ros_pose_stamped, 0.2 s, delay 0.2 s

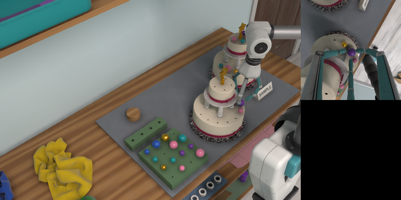R 359 -266 144, 4 5 -100, -99 15 -3, 38, tips 0 -25 200, 22 12 199, -22 13 199. Camera -177 645 1158, 56 -44 -71, -65 -76 -4
pose: {position: {x: 0.3590, y: -0.2657, z: 0.1440}, orientation: {x: -0.651, y: 0.758, z: 0.006, w: 0.033}}
gripper: {position: 0.0376}
thumb: {thumb_x: 0.0000, thumb_y: -0.0254, thumb_z: 0.1996}
index: {index_x: 0.0218, index_y: 0.0122, index_z: 0.1989}
middle: {middle_x: -0.0220, middle_y: 0.0125, middle_z: 0.1993}

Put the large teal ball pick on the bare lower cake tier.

pose: {position: {x: 0.3467, y: -0.2534, z: 0.2237}, orientation: {x: -0.655, y: 0.755, z: 0.006, w: 0.033}}
gripper: {position: 0.0381}
thumb: {thumb_x: 0.0000, thumb_y: -0.0259, thumb_z: 0.1996}
index: {index_x: 0.0218, index_y: 0.0121, index_z: 0.1988}
middle: {middle_x: -0.0213, middle_y: 0.0121, middle_z: 0.1992}
